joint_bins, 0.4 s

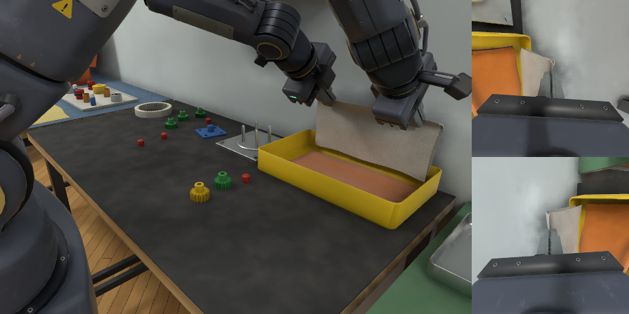R joints 8 37 -6 88 -55 4 -53, 683 -336 960, 76 -5 -65, -64 4 -76, 2. L joints -29 72 17 55 -87 47 -12, 693 -156 960, 77 -4 -64, 64 -4 77, 3. Torso joints 498. Base. Camera 60 -515 1144, 64 65 -41, 71 -71 -1

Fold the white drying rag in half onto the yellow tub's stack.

136 127 138 133 128 135 124 2 130 127 130 135 134 130 127 12 128 128 128 128
